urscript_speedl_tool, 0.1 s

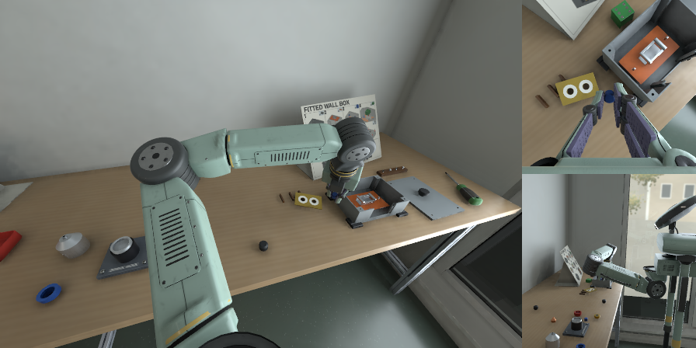R 229 394 417, 20 92 35, 87 0 -49, 15. Base. Head -16 37. Camera 491, 0 61 79, 100 0 0

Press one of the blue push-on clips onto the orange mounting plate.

speedl(in_tool([0.182, 0.157, 0.022, -0.10, -0.07, 0.18]), a=5)
rq_move(254)
set_base([0.000, 0.000, 0.00])
set_head([0.00, 0.00])
